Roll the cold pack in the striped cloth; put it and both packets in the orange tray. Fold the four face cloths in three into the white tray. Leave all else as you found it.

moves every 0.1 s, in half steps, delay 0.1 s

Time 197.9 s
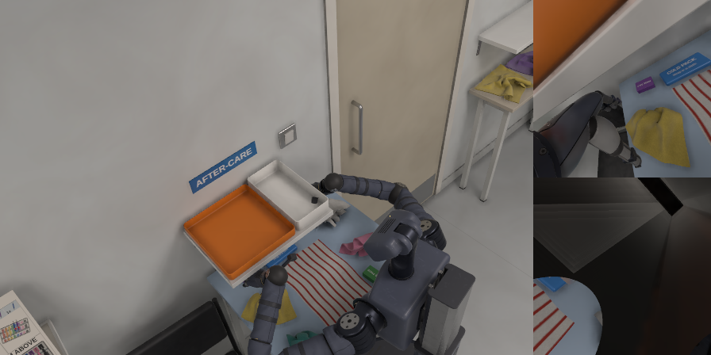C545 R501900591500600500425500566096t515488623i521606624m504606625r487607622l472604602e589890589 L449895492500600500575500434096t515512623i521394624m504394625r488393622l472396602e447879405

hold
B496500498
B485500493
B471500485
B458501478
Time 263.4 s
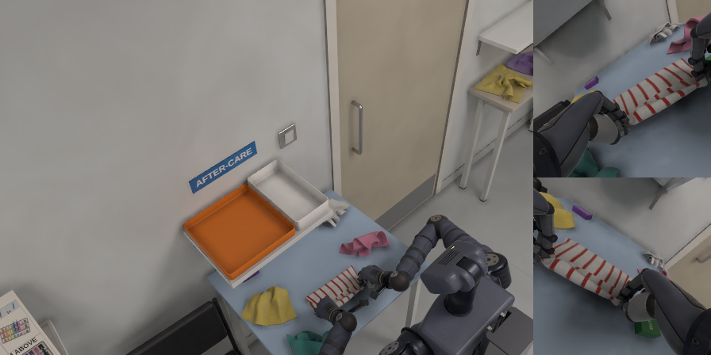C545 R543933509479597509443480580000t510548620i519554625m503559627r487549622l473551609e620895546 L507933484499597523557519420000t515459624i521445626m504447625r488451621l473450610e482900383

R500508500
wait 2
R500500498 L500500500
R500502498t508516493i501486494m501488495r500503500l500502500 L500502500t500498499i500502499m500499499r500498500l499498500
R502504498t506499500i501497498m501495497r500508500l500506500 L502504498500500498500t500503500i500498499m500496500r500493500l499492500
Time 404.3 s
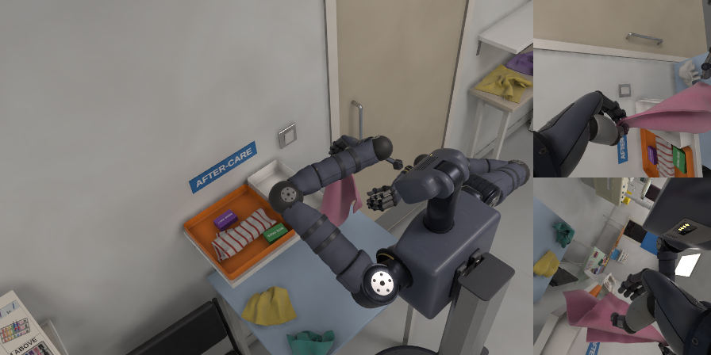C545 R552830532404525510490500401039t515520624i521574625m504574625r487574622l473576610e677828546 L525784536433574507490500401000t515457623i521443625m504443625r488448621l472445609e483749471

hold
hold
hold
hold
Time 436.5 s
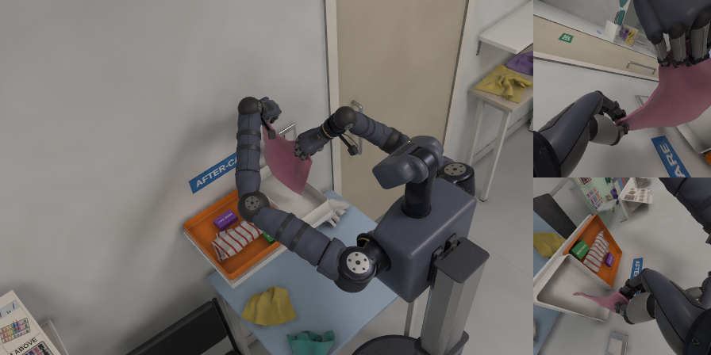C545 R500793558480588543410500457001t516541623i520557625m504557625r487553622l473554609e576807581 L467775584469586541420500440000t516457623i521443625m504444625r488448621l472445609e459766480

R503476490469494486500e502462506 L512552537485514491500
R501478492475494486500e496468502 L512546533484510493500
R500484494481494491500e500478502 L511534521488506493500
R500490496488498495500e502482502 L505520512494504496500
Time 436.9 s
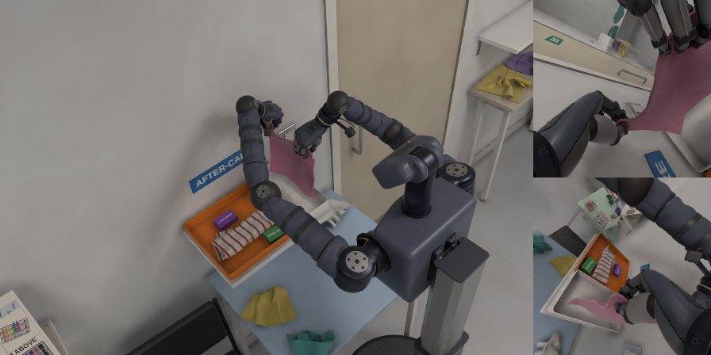C545 R501789555488597522412500452001t516541623i520557625m504557625r487553622l473554609e576798582 L470786592479592533415500448000t516457623i521443625m504444625r488448621l472445609e467769492

R500496498494500498500e504492502 L502508504
Re504496502
hold
hold
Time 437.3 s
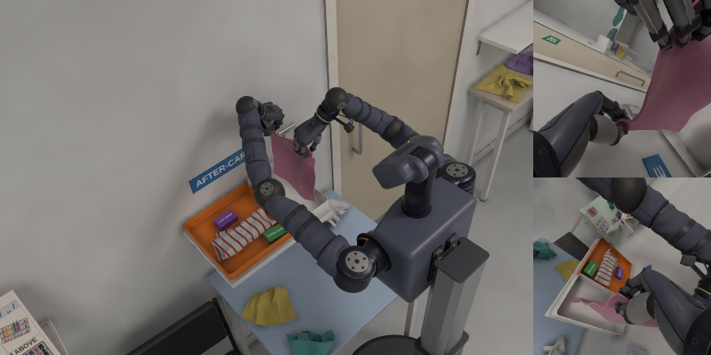C545 R501788555490598518413500452001t516541623i520557625m504557625r487553622l473554609e577796583 L470788592481593532414500449000t516457623i521443625m504444625r488448621l472445609e470770495

hold
hold
hold
hold
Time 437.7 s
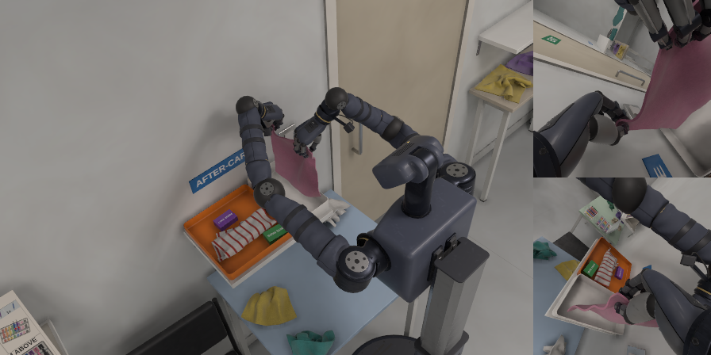C545 R501788555490598518413500452001t516541623i520557625m504557625r487553622l473554609e577795583 L470788593481593532414500449000t516457623i521443625m504444625r488448621l472445609e470770495

hold
hold
hold
hold
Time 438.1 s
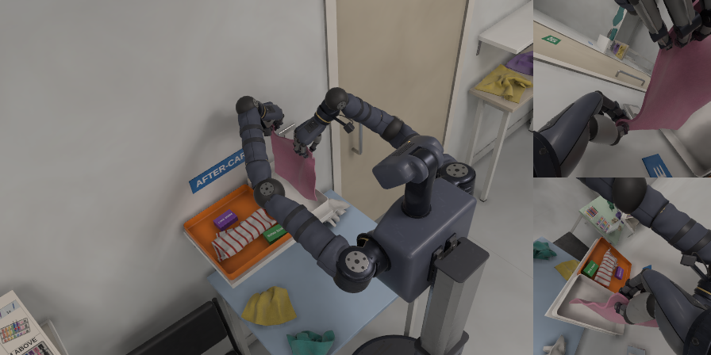C545 R501788555490598518413500452001t516541623i520557625m504557625r487553622l473554609e577795583 L470788592481593532414500449000t516457623i521443625m504444625r488448621l472445609e470770495

hold
hold
hold
hold
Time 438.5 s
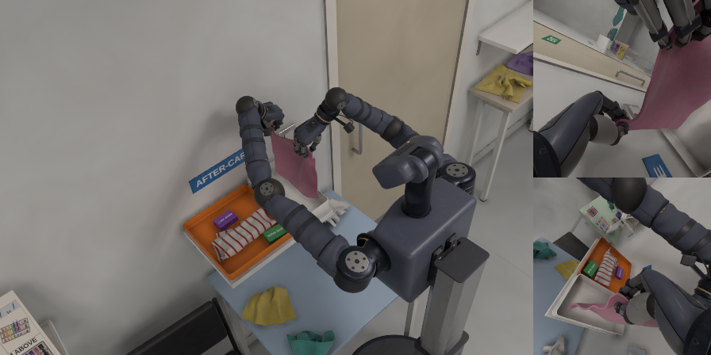C545 R501788555490598518413500452001t516541623i520557625m504557625r487553622l473554609e577795583 L470788592481593532414500449000t516457623i521443625m504444625r488448621l472445609e470770495

hold
hold
hold
hold
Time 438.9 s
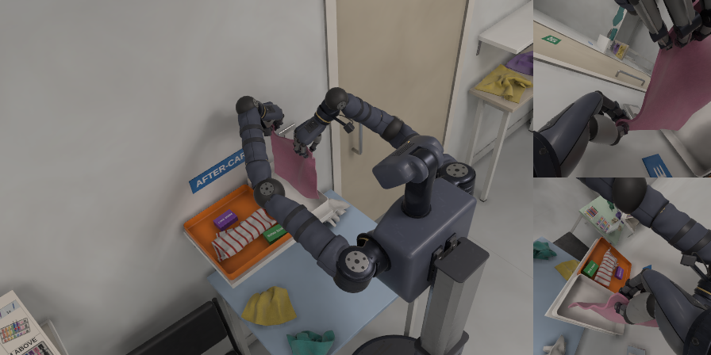C545 R501788555490598518413500452001t516541623i520557625m504557625r487553622l473554609e577795583 L470788592481593532414500449000t516457623i521443625m504444625r488448621l472445609e470770495

hold
hold
hold
hold
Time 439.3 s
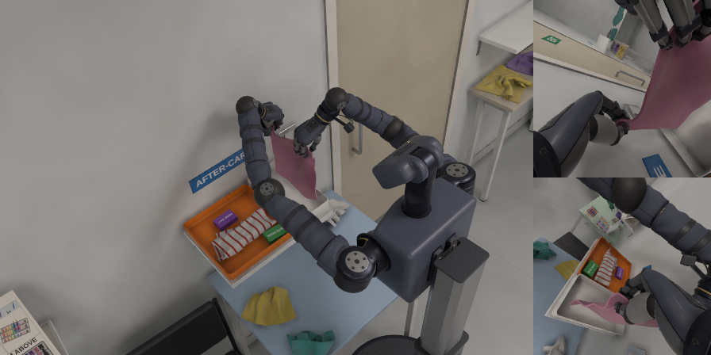C545 R501788555490598518413500452001t516541623i520557625m504557625r487553622l473554609e577795583 L470788592481593532414500449000t516457623i521443625m504444625r488448621l472445609e470770495

hold
hold
R504504500 L504504502
R506510504 L506510506
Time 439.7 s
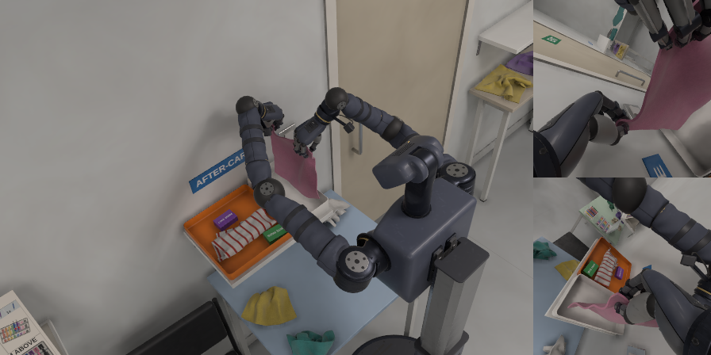C545 R501788555490598518413500452001t516541623i520557625m504557625r487553622l473554609e577795583 L470788592481593532414500449000t516457623i521443625m504444625r488448621l472445609e470770495

R509518509 L509518511
R513526511 L509526513
R511530509 L509530511
R506532506 L505532508
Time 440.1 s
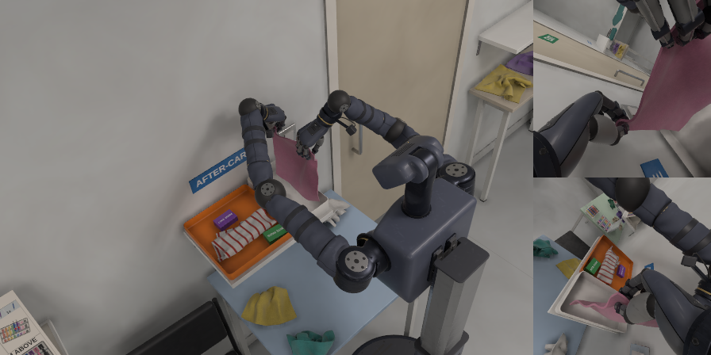C545 R503793556490598518413500452001t516541623i520557625m504557625r487553622l473554609e580799584 L472793595481593532414500449000t516457623i521443625m504444625r488448621l472445609e470772497

R502532502 L500532502
R498532498 L498532498
R493530492 L492530494
R489528489 L489528489
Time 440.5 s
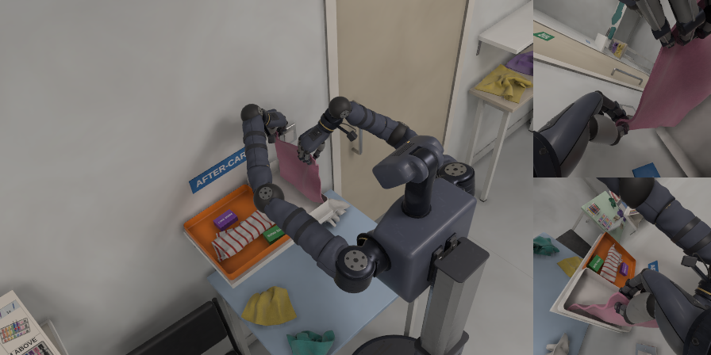C545 R503800557490598518412500452001t516541623i520557625m504557625r487553622l473554609e582804584 L472800595481593532414500449000t516457623i521443625m504444625r488448621l472445609e468777496

R483522485 L481520485
R477516481 L477516481
R471510478 L471512476
R469510476 L470508474e477502477
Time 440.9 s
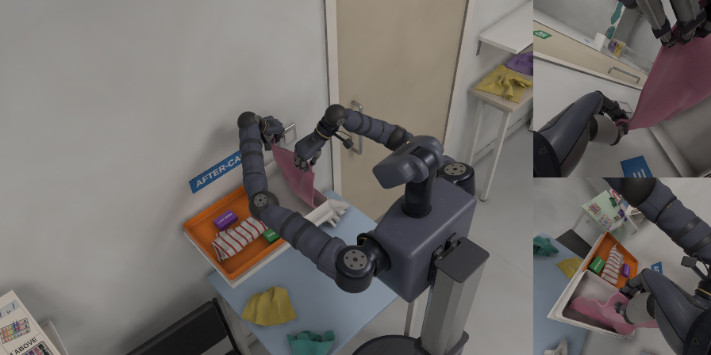C545 R499804553490598518413500452001t516541623i520557625m504557625r487553622l473554609e580807583 L468805592481593532414500449000t516457623i521443625m504444624r488448621l472445609e464780493

R470508474 L469508476
R471508476 L471508476
R475510480 L475512480
R481514483500500500500 L481514485
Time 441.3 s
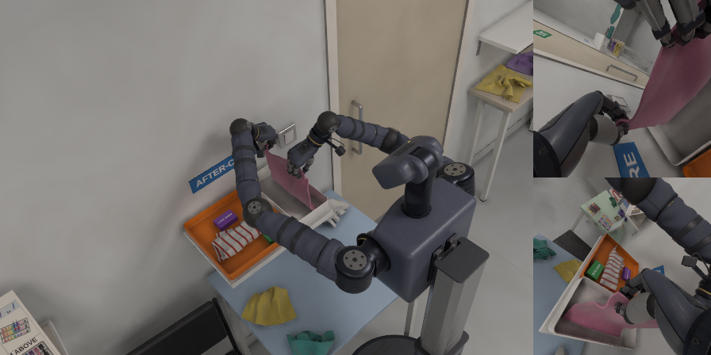C545 R493806548490598518413500452001t516541623i520557625m504557625r487553622l473554609e575807580 L462806586481593533414500449000t516457623i521443625m504444624r488448621l472445609e459782487

R487520489 L487520489498500500500
R491524491 L491524491
R494528496 L494528494
R498528496 L496528496
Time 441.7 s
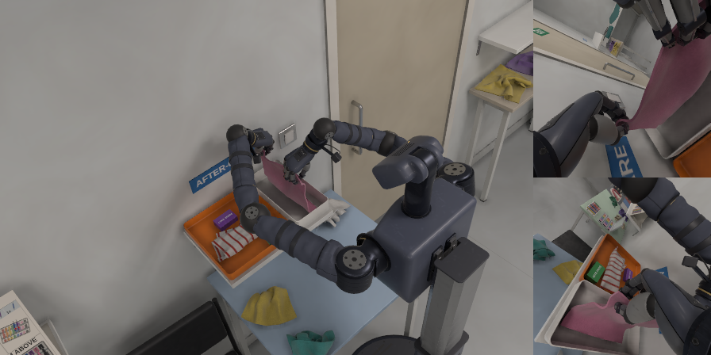C545 R490811546490598518412500452001t516541623i520557625m504557625r487553622l473554609e572808579 L459811584481593532414500449000t516457623i521443625m504444624r488448621l472445609e457784485

R500520498 L498520498
R500512498 L500512500
R500506500
hold
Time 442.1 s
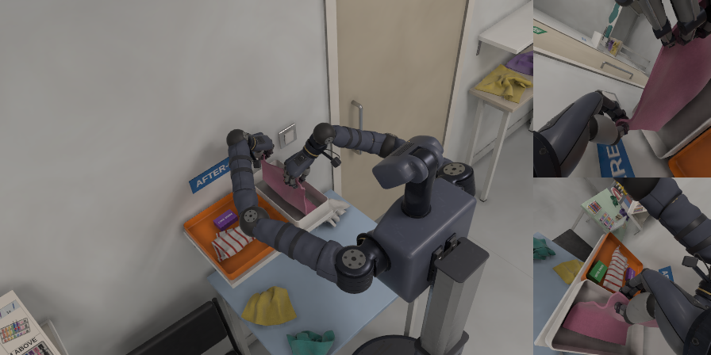C545 R490815545490598518413500452001t516541623i520557625m504557625r487553622l473554609e573811578 L458815584481593532414500449000t516457623i521443625m504444624r488448621l472445609e456787484

hold
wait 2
L500500500
R502502500 L502504500
R504508502 L504510502
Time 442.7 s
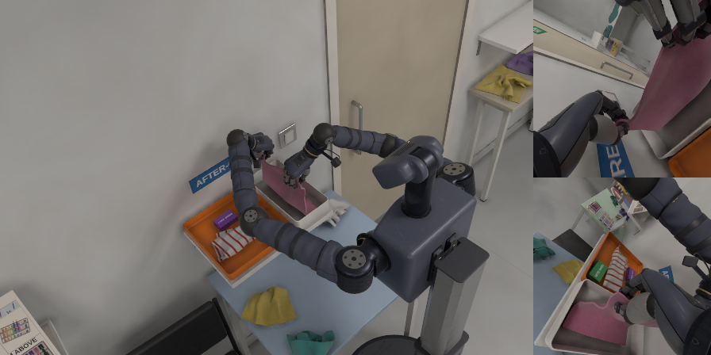C545 R490815545490598518413500452001t516541623i520557625m504557625r487553622l473554609e573812578 L458815584481593532414500449000t516457623i521443625m504444624r488448621l472445609e456787484

R508518506 L508518504
R511524509 L511524509
R515528511 L515526511
R515528511 L515526511e504508504
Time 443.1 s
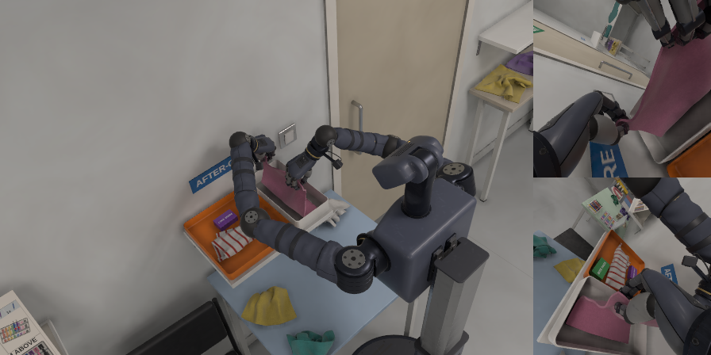C545 R491819547490598518413500452001t516541623i520557625m504557625r487553622l473554609e576814579 L460819585481593532414500449000t516457623i521443625m504444624r488448621l472445609e457789484

R515526511 L515526511e504506504
R515526511 L515526511
R515526511 L515526511
R517526513 L515524513
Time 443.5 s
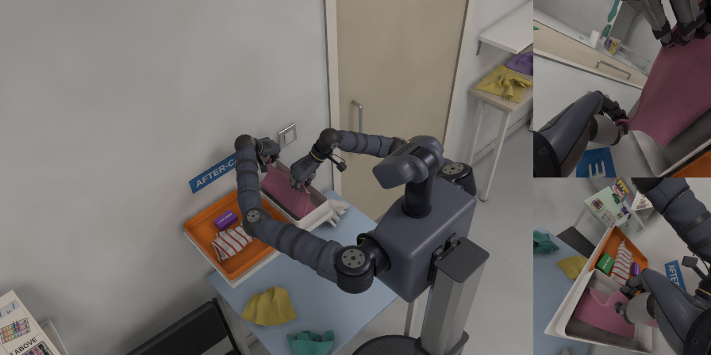C545 R495825550490598518413500452001t516541623i520557625m504557625r487553622l473554609e581818580 L463825588481593532414500449000t516457623i521443625m504444624r488448621l472445609e458791486

R517524513 L517524513
R517524513 L519524513
R517520513 L517520513
R515518511 L515518511
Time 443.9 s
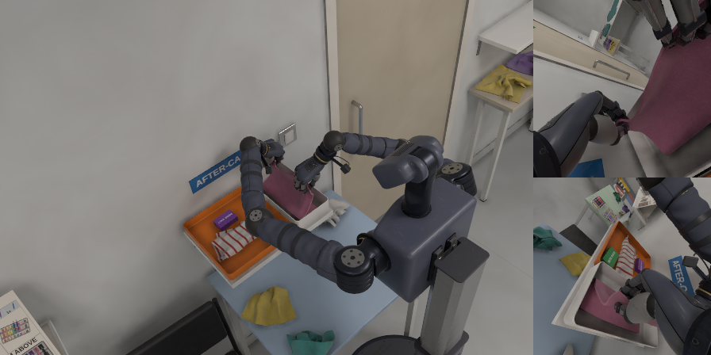C545 R498831553490598518413500452001t516541623i520557625m504557625r487553622l473554609e586822581 L467831591481593532414500449000t516457623i521443625m504444624r488448621l472445609e459794488

R512512507 L512512507
R506506504 L506508504
R502502502
hold
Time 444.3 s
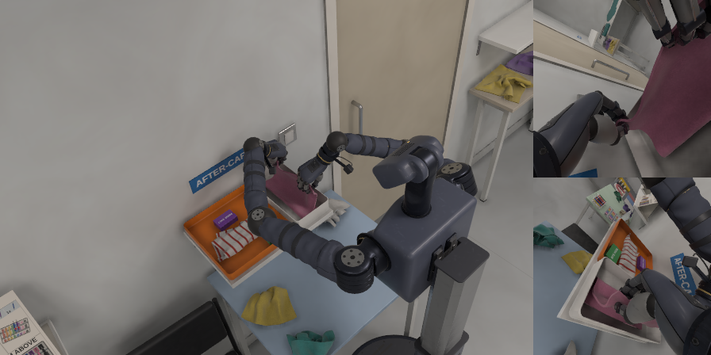C545 R500833554490598518413500451001t516541623i520557625m504557625r487553622l473554609e590824581 L469833593481593532414500449000t516457623i521443625m504444624r488448621l472445609e461796490

hold
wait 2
R500504498 L500504500
R500510498 L500510498
R500520498 L500518498
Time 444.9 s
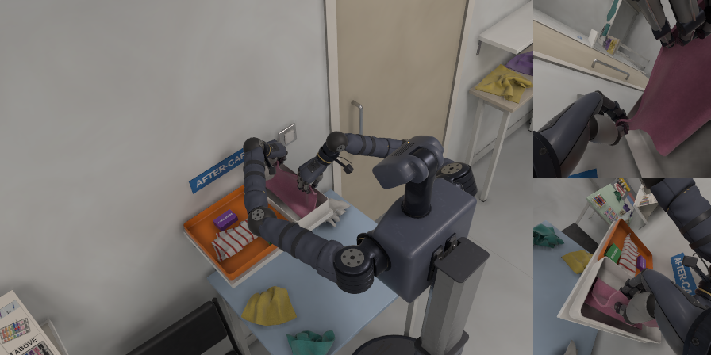C545 R500833554490598518413500452001t516541623i520557625m504557625r487553622l473554609e590824581 L469834593481593532414500449000t516457623i521443625m504444624r488448621l472445609e461796490

R500526500 L500526498
R498528500 L498530498
R498528498 L496528498
R494526496 L494526496
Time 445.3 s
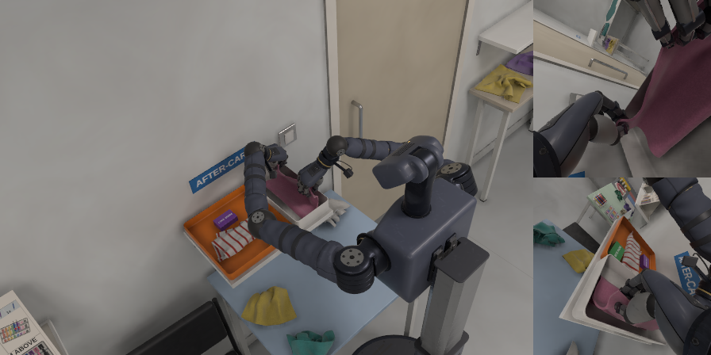C545 R500838554490598518413500452001t516541623i520557625m504557625r487553622l473554609e592827580 L469839592481593532414500449000t516457623i521443625m504444624r488448621l472445609e461799489

R491526491 L491526491
R487524487 L487522489e493508488
R483522485 L483520487e491504487
R481520485 L481520485
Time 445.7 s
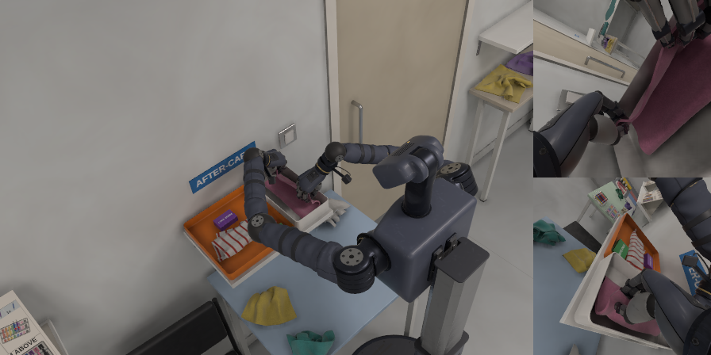C545 R498844552490598518413500452001t516541623i520557625m504557625r487553622l473554609e591829579 L467844591481593532414500448000t516457623i521443625m504444624r488448621l472445609e460801488

R481518485 L481518485
R483514485 L483514485
R485510487 L485510487
R489506491 L489506489
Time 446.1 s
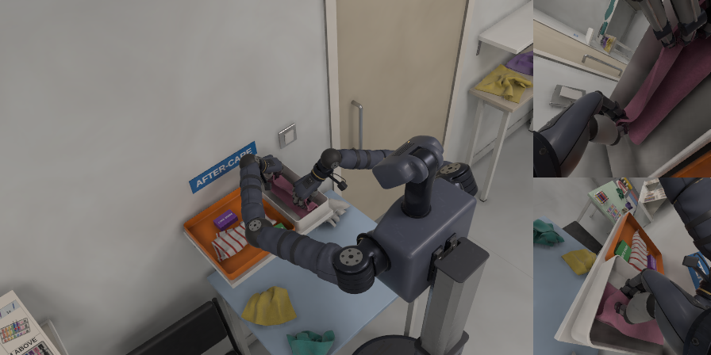C545 R494848549490598518413500452001t516541623i520557625m504557625r487553622l473554609e588831576 L463848587481593532414500449000t516457623i521443625m504444624r488448621l472445609e458803484

R494504494 L492504494
R498502498
hold
hold
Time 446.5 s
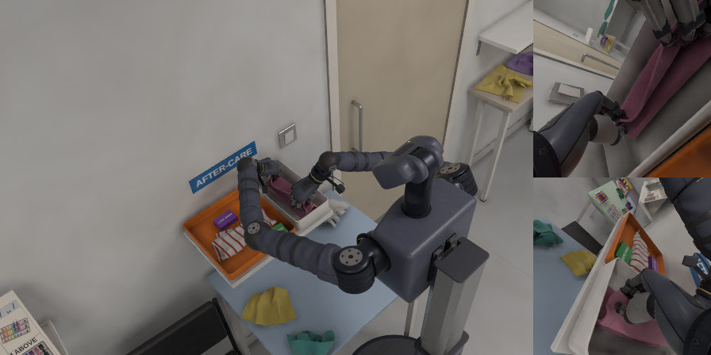C545 R492849548490598518413500452001t516541623i520557625m504557625r487553622l473554609e586832576 L461849586481593532414500449000t516457623i521443625m504444624r488448621l472445609e457804483

hold
Rt500506498m501498499
R498500498t500505499i500496499 L498500498t500498499i499504499r500498500l500498500
Rt500503500i500498500m500499500r500502500l500502500 Lt500504501i499500500m500498501r500494500l500494500
R496500496t499496500i500502500m500503500r500506500l500506500 L496500496t499510502i500496500m500495501r500491500l500492500
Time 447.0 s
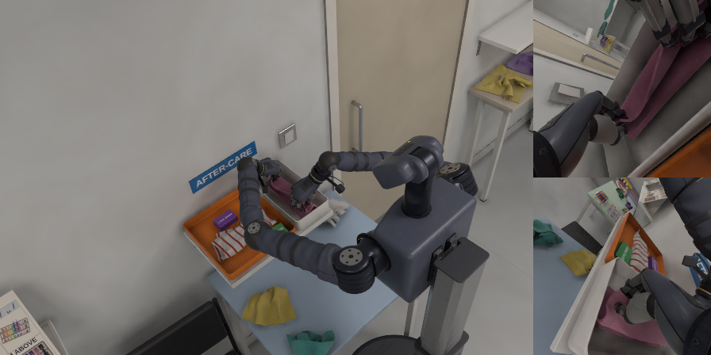C545 R492849548490598518413500452002t516540623i520557625m504557625r487553622l473554609e586832576 L461849586481593532414500449000t516457623i521443625m504444624r488447621l473445609e457804483

R494498496t499491501i500506500m500506500r500508500l498510500 L496498496t500512502i500494500m500493501r500491500l500493500
R494496496t499492501i501504500m500503500l500506500 L494498496t500508501i500496500m500497500r500496500
R494496496t500491501i501507501m500506501r500508500l500508500 L494496496t500507500i500495500m500495500r500495500l500494500
R496496494t500495500i500504500m500504500r500505500l501505500 L494496496t500503500i500497500m500497500r500497500l500496500
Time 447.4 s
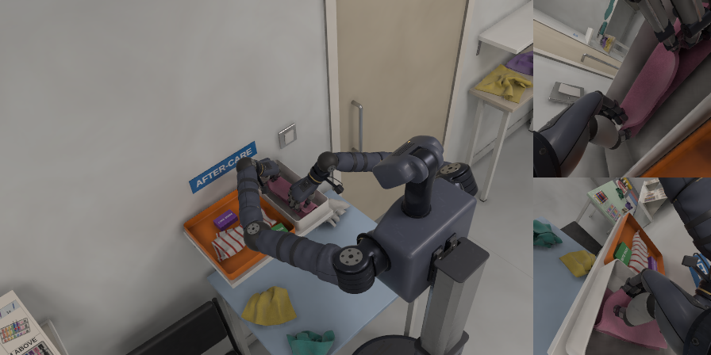C545 R491849547490598518412500452013t515533624i521561625m504562625r487560622l472563609e585831575 L460849585481593532414500449016t515469625i521438625m504438626r488437621l473436609e457804482

R496494494t500494500i500506500m500506500r500507500l500507500 L494492496t500505500i500495500m500494500r500494500l500494500
R494490496t500497500i500502500m500502500r500503500l500503500 L494490494t500503500m500497500r500497500
R494488496t500495500i500504500m500504500r500504500l500504500 L494486494t500504500i500496500m500496500r500496500l500496500
R494484496i500503500m500503500r500503500l500503500 L494484496t500503500i500497500r500497500l500497500
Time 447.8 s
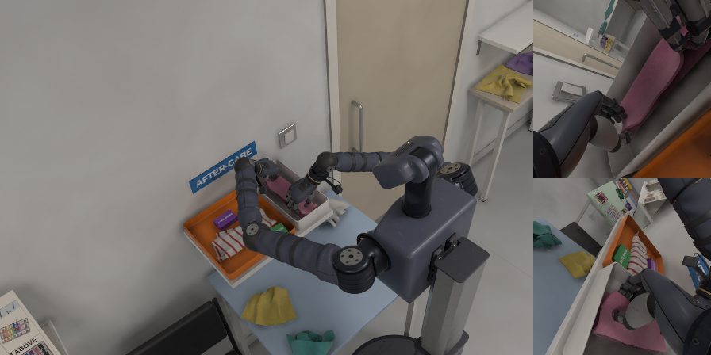C545 R490847546490598518413500452026t515527624i521567625m504567625r487568622l472570609e583831575 L459848584481593532414500449026t515474624i521433625m504432625r488432621l473430609e456804481

R496478496i500503500m500503500 L496478498t500503500m500498500
R496474498 L498474498
R498468498 L500468498
R500464500 L500466498
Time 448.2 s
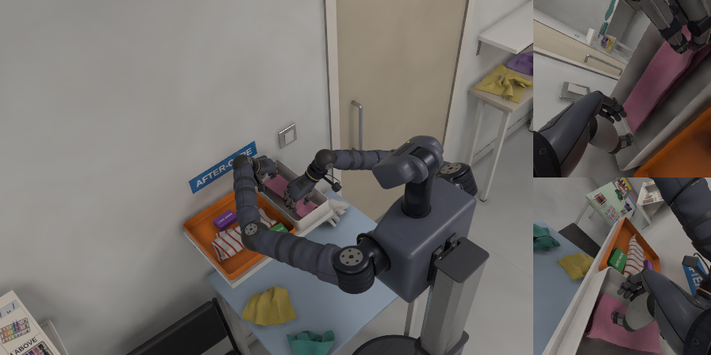C545 R489843545490598518413500452032t515523624i521570625m504571625r487571622l473573609e581829575 L458843583481593532414500449032t515477624i521430625m504430625r488429621l473427609e455802481

R502460500 L500462500
R502460500 L502460502e500474504
R502462500 L502462502
R502468502 L502466502
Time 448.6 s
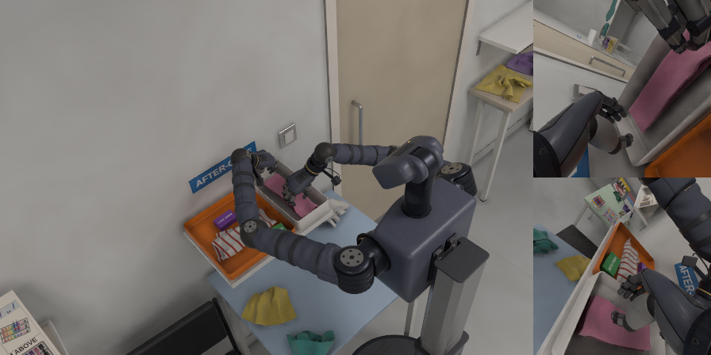C545 R489835545490598518413500452032t515523624i521571625m504571625r487571622l473573609e578824576 L458835583481593532414500449032t515477624i521430625m504430625r488429621l473427609e455797481

R502480502 L502480500
hold
R500498498
L500500500
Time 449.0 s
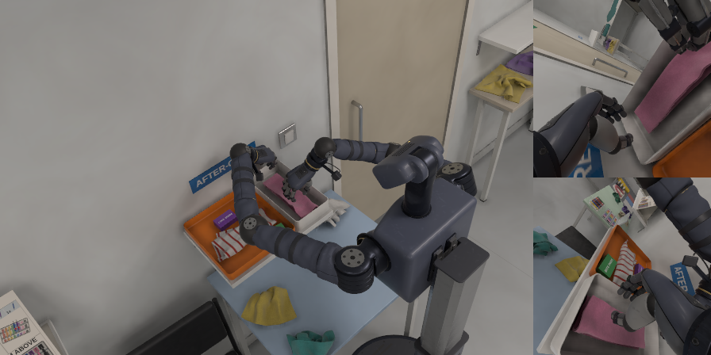C545 R489830545490598518413500452032t515523624i521571625m504571625r487571622l473573609e577822577 L458830583481593532414500449032t515477624i521430625m504430625r488429621l473427609e455795482

R502500500
R511496509500504500500 L500496498502500500500
R525488520500508500500t500499500r500501500l500501500 L500490496502502502500
R544482537498514500500 L499484490504504502500
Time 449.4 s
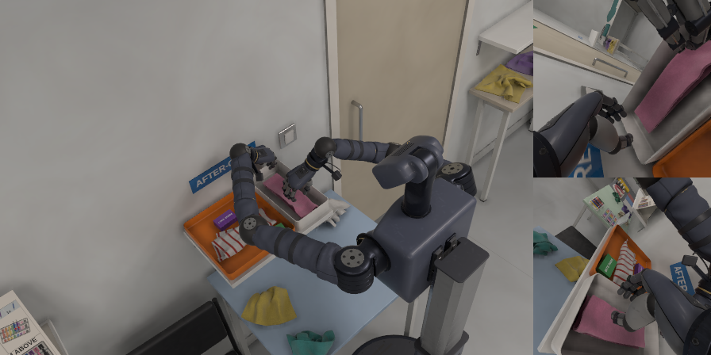C545 R490830546490598518412500453032t515523624i521571625m504571625r487571622l473573609e578822577 L458830583481593532414500449032t515477624i521430625m504430625r488429621l473427609e455795481

R559480552496520498500t500499500i500501500m500501500 L499478484506504502500i500499500m500499500
R568484558496522498500 L499476480508504504500
R569488556496524498500t500499500i500501500m500501500r500501500l500501500 L501474478510506505500
R567496556494526498500m500501500 L502474474510508505500
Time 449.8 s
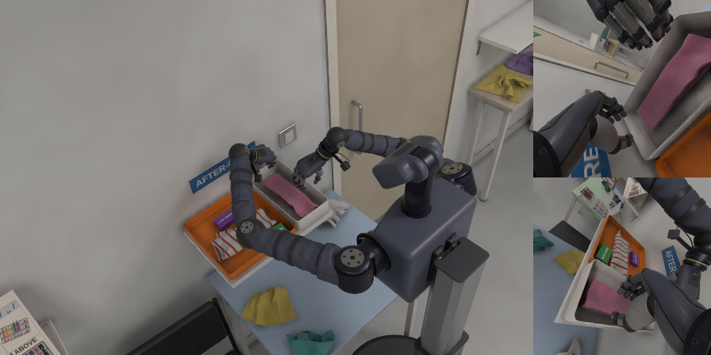C545 R502826556493598517406500465034t515523624i521571625m504571625r487572622l473574609e589821582 L458826581480591537413500451033t515477624i521429625m504429626r488429621l473427609e452794477

R562502558494528498500t500499500i500501500m500501500r500501500l500501500 L502474470510508505500r500499500l500499500
R560516560494528498500 L504472466512508505500
R558530562494530498500t500499500i500501500m500501500r500501500l500501500 L507472460514510507500e479496453
R556542562492532499500 L509474456514512507500e480496443
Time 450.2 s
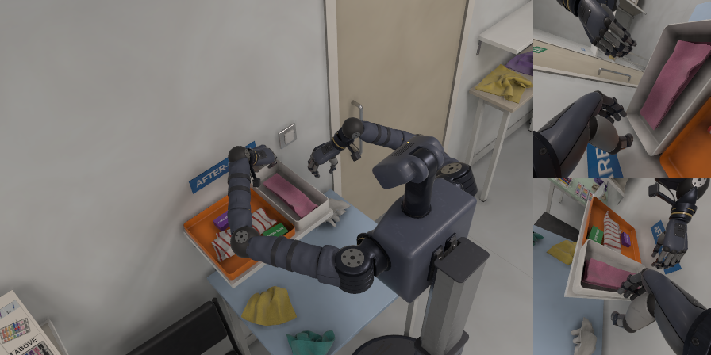C545 R516827569498599514401500485036t515522624i521572625m504572625r487573622l473575609e605822585 L458820575478587545410500456033t515477624i521429625m504429626r488428621l473426609e448794469

R554554562492532499500t500499500i500501500l500501500 L511474453516512505500t500501500m500499500
R550564561492532499500 L511474453516510505500
R544568559494530500500t500499500m500501500r500501500l500501500 L511476455516510505500
R539568553496528500500 L511480459516512505500
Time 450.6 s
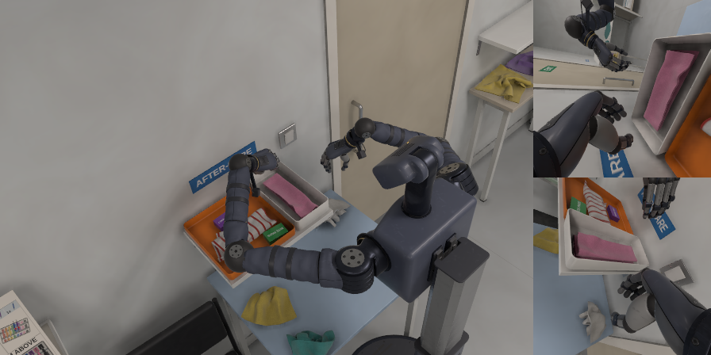C545 R527838583501600508400500509038t515521624i521573626m504573625r487574622l473576609e622827582 L461814565478579557407500464034t515478624i521429625m504428626r488428621l473426609e444794456

R533568550496528502500 L511484461514512505500t500501500i500499500r500499500l500499500
R529570548496526502500 L510484465512510503500
R527576546496524502500t501499500i500501500 L510484469512508503500
R523580544498524504500 L510486469512508503500
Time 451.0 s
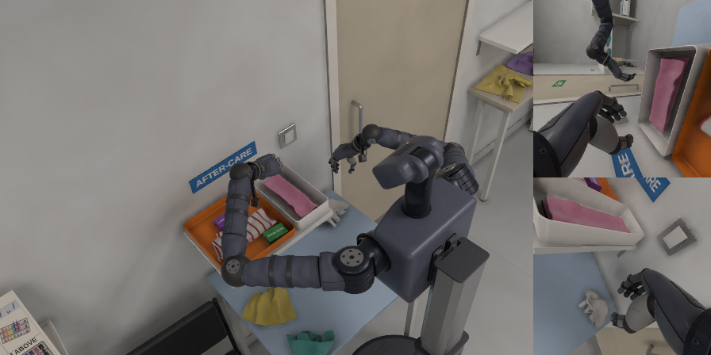C545 R535854594501600504404500529039t514520624i521573626m504574625r487574622l473576609e633831578 L463809557480572567404500472035t515478624i521428625m504428626r488427622l473425609e443796446

R519584541500524504500 L512486471512510503500i500499500m500499500l500499500
R516586539500522504500 L512488471512510503500
R512586539500520504500t500499500m500501500r500501500l500501500 L510490471512508501500
R508586537500518504500 L512492473510508501500e500498468
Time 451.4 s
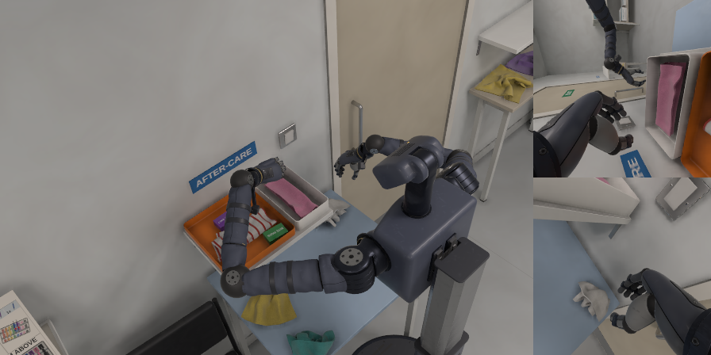C545 R539872603499600502411498546040t515520624i521574626m504574625r487575622l473576609e638836573 L466806551483565574402500478036t514479624i521427625m504427626r488427622l473425609e442798438

R506586534502518502500i500501500l500501500 L514492473510510503500t500501500r500499500e500498466
R502586532502518502500 L514492471510510503500e502506468
R500586532502516502500 L514494471510508501500
R498586532502514502500 L514494473510508501500
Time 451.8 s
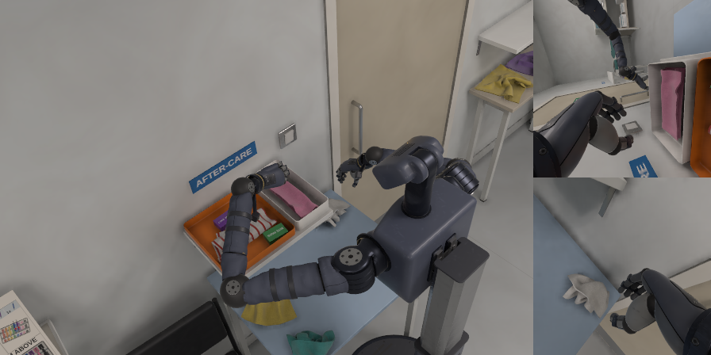C545 R540891611497600502418497558041t515519624i521575626m504575625r487575622l473577609e637843568 L469804545487558580401500485037t514479624i521427625m504427626r488426622l473425609e443799431

R494586530502514502500t500499500m500501500r500501500l500501500 L514494473510508501500i500499500m500499500
R492578528502512500500 L516494475508508501500
R493568522502510500500 L513496479506506500500
R493546516502508500500 L509498487504506500500
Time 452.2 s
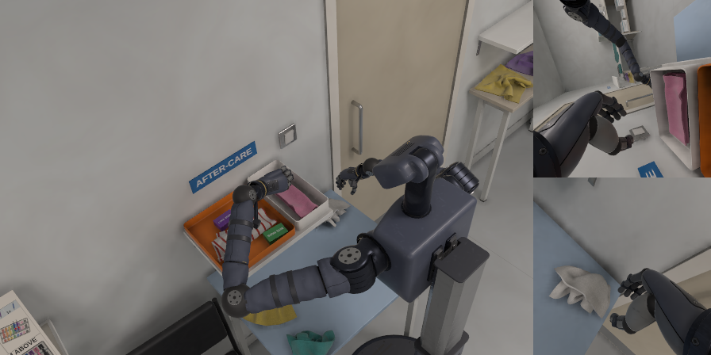C545 R539909618497600503424496565042t515518624i521575626m504576625r487576622l473578609e630849564 L472802539492552585400500490038t514479624i521426625m504426626r488426622l473425609e443800424

R496528508 L506500492504504500500
R498512506 L504500496
hold
hold
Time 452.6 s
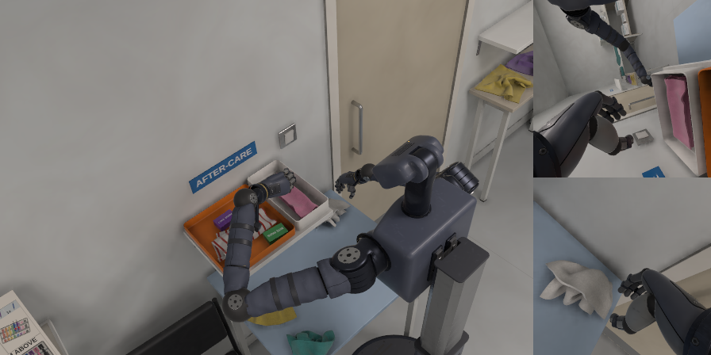C545 R538917620497600503427495568043t515518624i521575626m504576625r487576622l473578609e625852563 L474802537494550586400500493038t514479624i521426625m504426626r488426622l473424609e444801422

hold
R498510504m500499500r500499500
R494520508t500501500i500499500l500499500
R491532511t500505500i500497500m500498500
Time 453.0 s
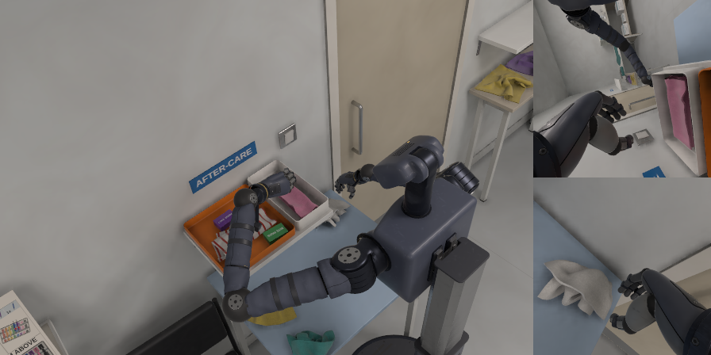C545 R538918621497600503427495568042t515518624i521575626m504576625r487576622l473578609e625852563 L474802537494550586400500493038t514479624i521426625m504426626r488426622l473424609e444801422

R489540513t500502500i500499500r500499500l500498500
R491546511t500503500i500497500m500498500
R493546510t500499500i499500500m500499500
R496544508i500501500
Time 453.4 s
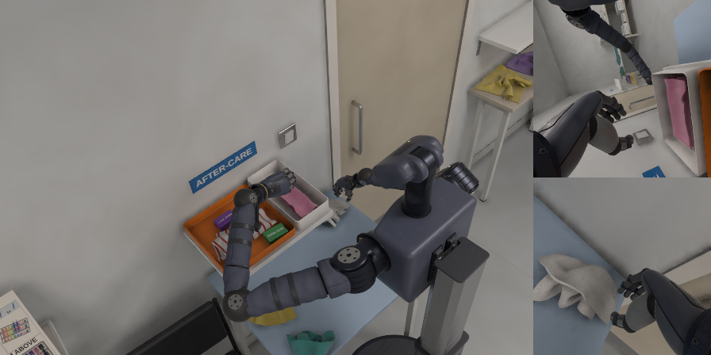C545 R536927623497600503427496568037t515521624i521572626m504573625r487575622l473576609e618853563 L474802537494550586400500493038t514479624i521426625m504426626r488426622l473424609e444801422

R498540504i500501500r500499500
R498532502
R500524502
R498518500
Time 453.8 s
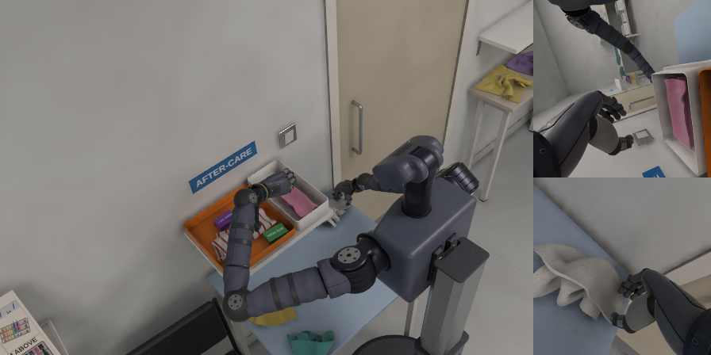C545 R535935624497600503427495568038t515520624i521574626m504573625r487574622l473576609e612854562 L474802537494550586400500493038t514479624i521426625m504426626r488426622l473424609e444801422

R500512500
hold
L500500500
hold
